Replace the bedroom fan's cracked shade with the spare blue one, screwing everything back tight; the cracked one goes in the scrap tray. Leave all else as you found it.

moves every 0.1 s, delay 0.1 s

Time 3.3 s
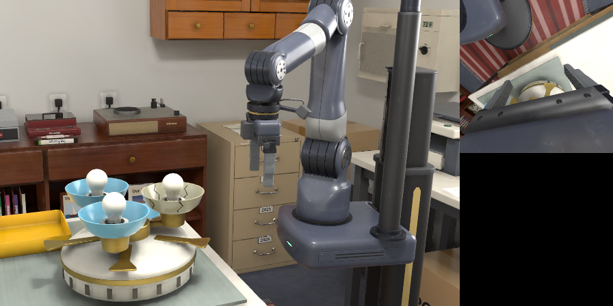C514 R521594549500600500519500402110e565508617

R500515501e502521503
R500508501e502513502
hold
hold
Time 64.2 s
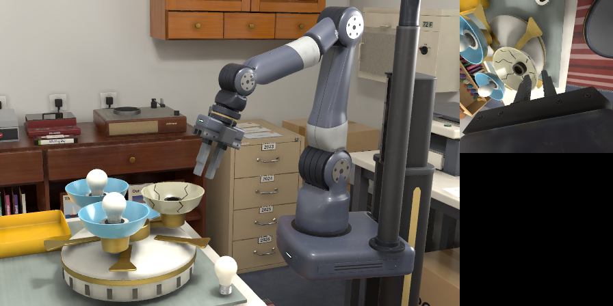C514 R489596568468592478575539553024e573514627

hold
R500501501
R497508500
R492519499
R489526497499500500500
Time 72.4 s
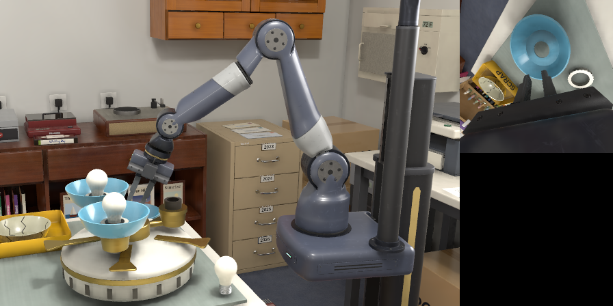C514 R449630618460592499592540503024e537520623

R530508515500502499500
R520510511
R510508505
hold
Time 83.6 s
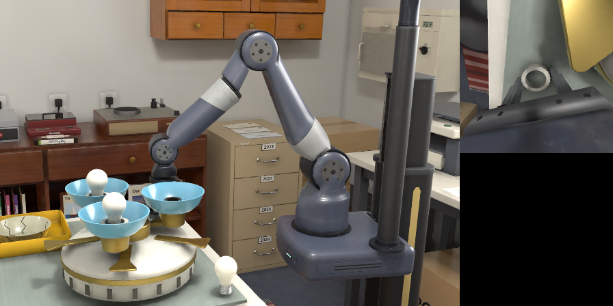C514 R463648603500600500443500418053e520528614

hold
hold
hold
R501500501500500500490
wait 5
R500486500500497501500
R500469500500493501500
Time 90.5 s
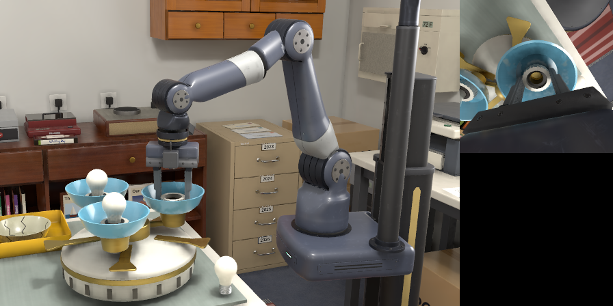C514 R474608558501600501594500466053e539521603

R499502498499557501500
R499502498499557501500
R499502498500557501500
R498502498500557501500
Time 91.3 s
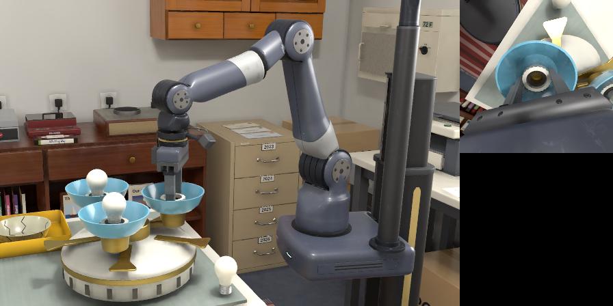C514 R474608557501600499456500410053e539521603

R498502500501557501500
R498502500501556501500
R499502501501557501500
R499502501501557500500
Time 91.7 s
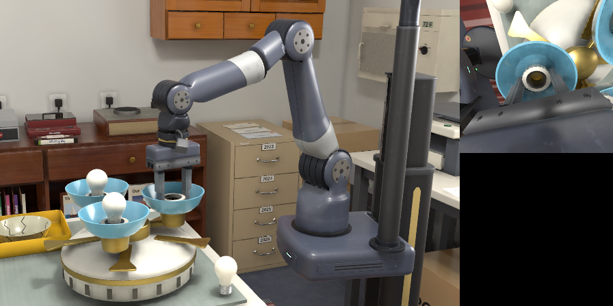C514 R473608557500600500404500472053e539521603

R499502501500556500500
R499502501500556500500
R500502501500556500500
R500502501500552500510
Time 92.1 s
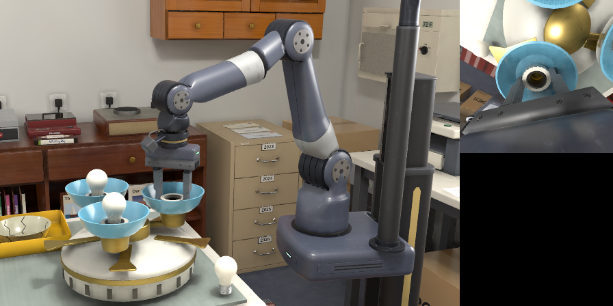C514 R473608557500600500414500552053e539521603

R500502501500533500500
R501501501500512500500
R501500501500502500500
R501500501500496500500
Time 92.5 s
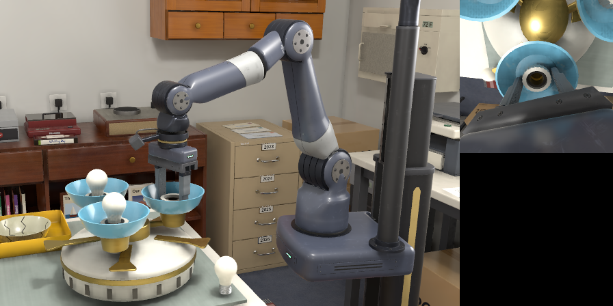C514 R473608557500600500427500568063e539521603

R500501501500477500500
R500501501500456500500
R500501501500446500500
R501501501500444500500
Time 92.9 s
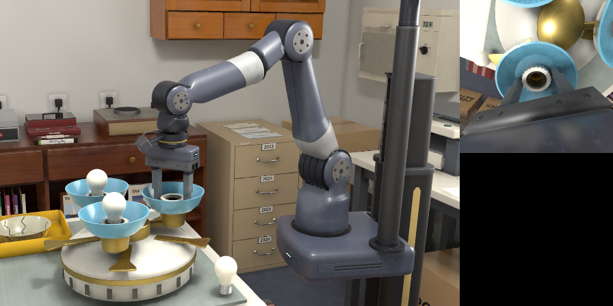C514 R473609557500600500402500521063e539522603

R501501501500443500500
R501500501500444500500
R500500501500444500500
R500501501500444500500
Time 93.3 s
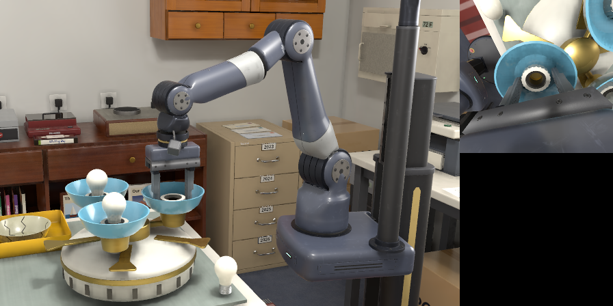C514 R473608557500600500419500441063e539521603

R500501501500444500500
R501501501500444500500
R501500501500444500500
R501500501500445500500
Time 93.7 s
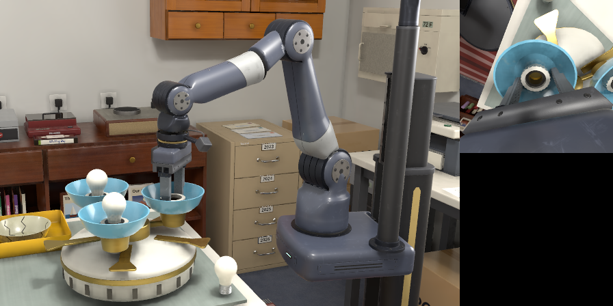C514 R473609557500600500490500400063e539521603

R500500501500444500500
R500501501500444500500
R500501501500444500500
R501501501500444500500
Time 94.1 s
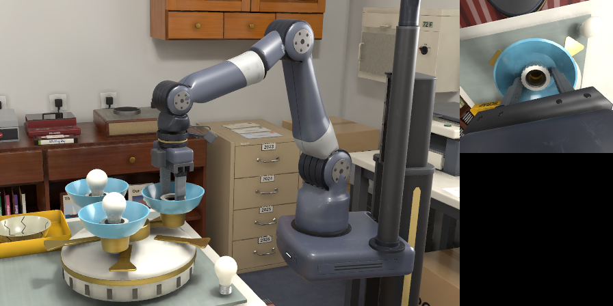C514 R473609557500600500567500426063e539521603

R501501501500444500500
R500501501500444500500
R500500501500444500500
R500500501500444500500
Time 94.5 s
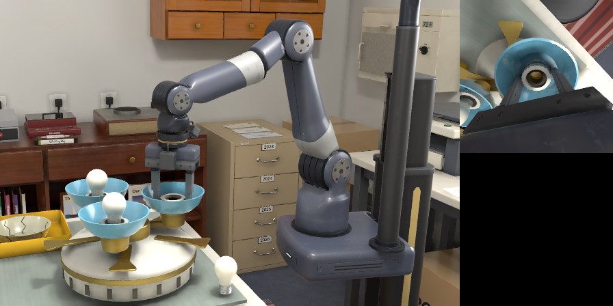C514 R473609557500600500600500500063e539521603

R501500501500444500500
R501501501500445500500
R501501501500444501500
R500501501500444501500
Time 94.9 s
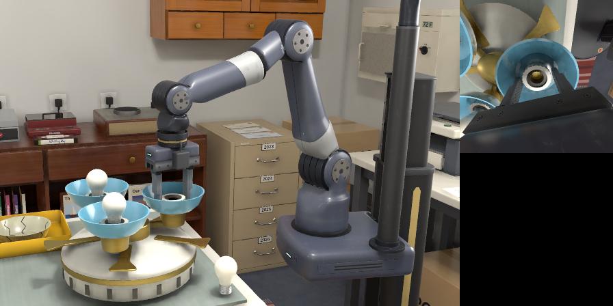C514 R473609557500600500567500574063e539521603

R500500501500444500500
R500501501500444500500
R501501501500444500500
R501501501500448500500
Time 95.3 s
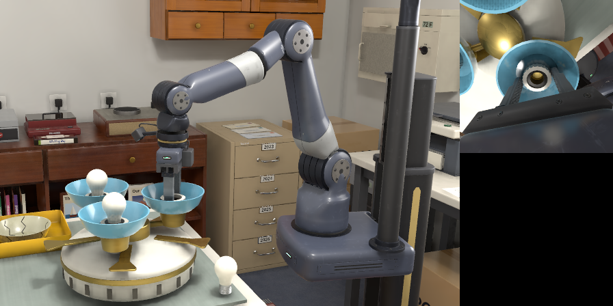C514 R473609557500600500490500600063e539521603

R500500501500467500500
R500500501500488500500
hold
R501501501500500500484
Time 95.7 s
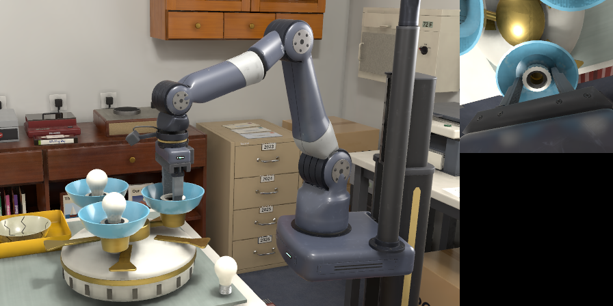C514 R473609557500600500461500592063e539522603

hold
hold
hold
hold
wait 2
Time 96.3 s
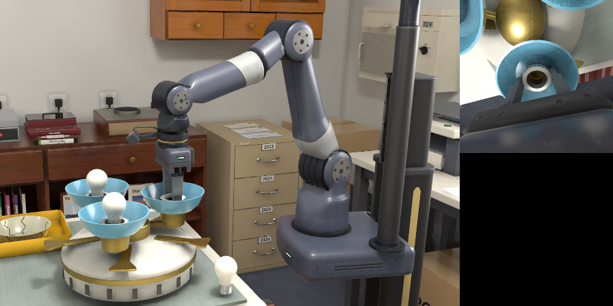C514 R473609557500600500462500592052e539521603

hold
R501501500500500500492
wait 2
R501501500500523500500
R501501500499547500500
R501501500499556500500
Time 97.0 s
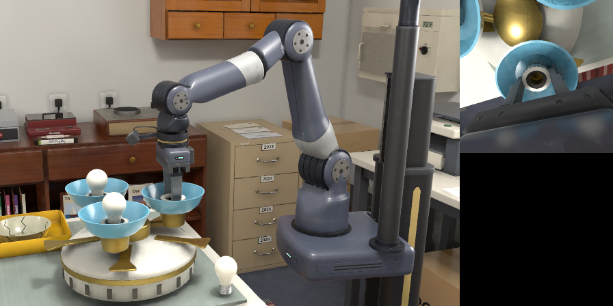C514 R473609557500600500483500599052e539521603

R501501500500556500500
R501501500500557500500
R501501499500557500500
R501501499500556500500
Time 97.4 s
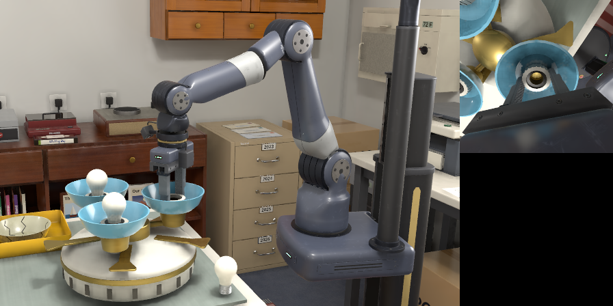C514 R473609557500600500562500578052e539521603

R500501499500556501500
R500501499500557500500
R500501499500557500500
R500501499500557500500
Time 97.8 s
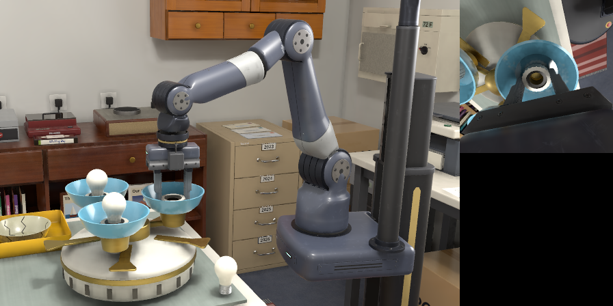C514 R473609557500600500600500496052e539521603

R500501499500556500500
R500501499500556500500
R499501499500557500500
R499501499500557501500
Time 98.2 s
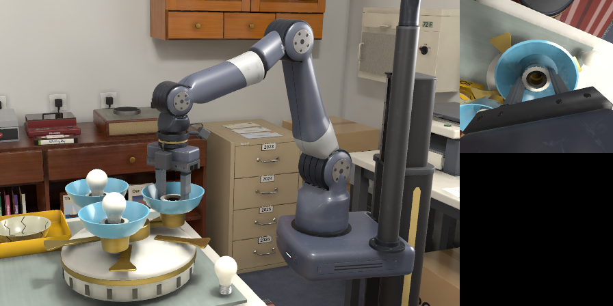C514 R474609557500600500564500424052e539521603

R499501499500557501500
R499501499500557500500
R499501499500557501500
R499501500500557501500
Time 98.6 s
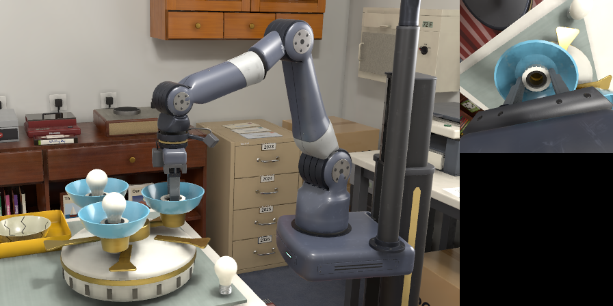C514 R474609557500600500497500400052e539521603

R499501500500556501500
R499501500500557501500
R499501500500557500500
R499501500500557500500
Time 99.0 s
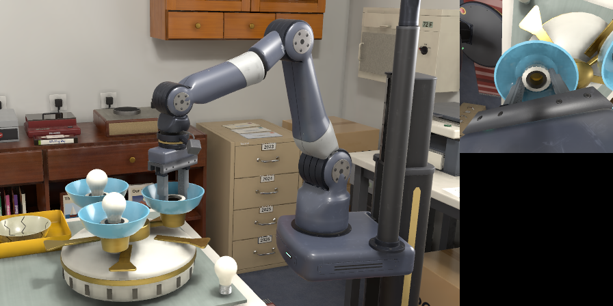C514 R473609557500600500417500444052e539521603

R499501500500557500500
R499501501500556500500
R500501501500555500500
R500501501500556500500
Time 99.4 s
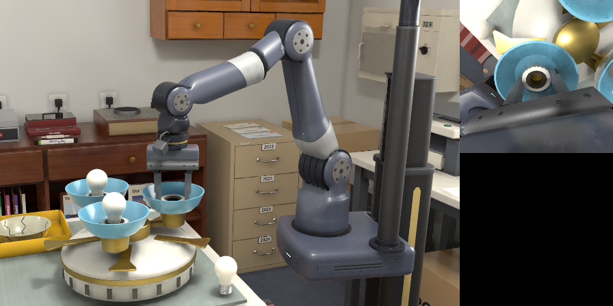C514 R473609557500600500401500514052e539521603

R500501501500552500511
R500501501500533500500
R500501501500512500500
hold
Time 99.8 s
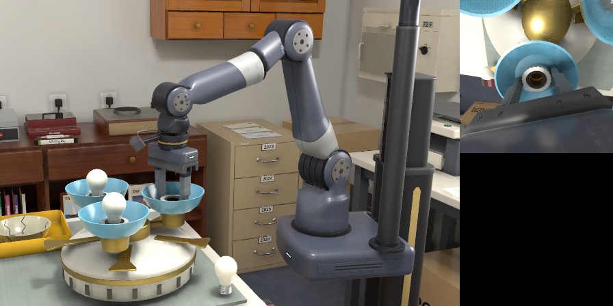C514 R473609557500600500427500568063e539522603

R501500501500496500500
R501500501500477500500
R501500500500456500500
R500501500500446500500
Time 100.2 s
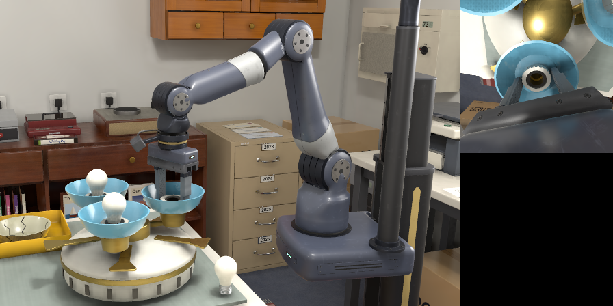C514 R473609557500600500413500549063e539522603

R500501501500444500500
R500501502500444500500
R501501501500445500500
R501501501500444500500
